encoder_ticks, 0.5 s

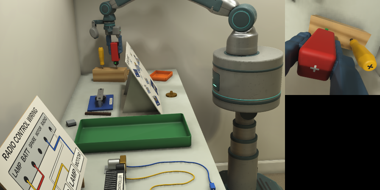R joints 23 60 55 0 66 80, 703 -286 169, -1 0 -100, 97 -23 -1, 41. Torso joints 246. Base. Camera 548 1839 657, 0 -94 -34, -100 2 -5
2310,2731,2668,2048,2796,2960,41,246,0,0,2048

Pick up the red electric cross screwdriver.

2310,2712,2671,2050,2807,2959,32,246,0,0,2048
